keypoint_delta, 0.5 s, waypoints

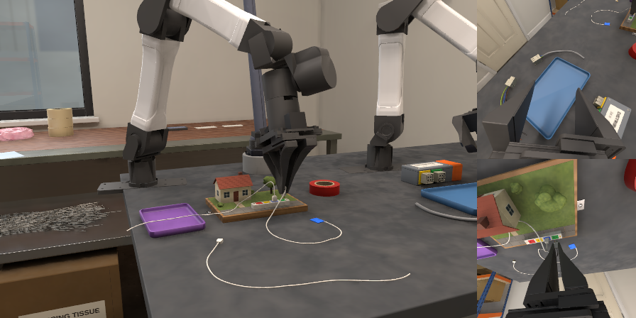R 75 189 673, 11 94 -32, 95 0 33, 7. L 474 119 754, -41 60 -68, -69 29 67, 75. Camera 234, 0 20 98, 100 2 0

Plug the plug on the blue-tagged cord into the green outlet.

R496506511510494486500494483
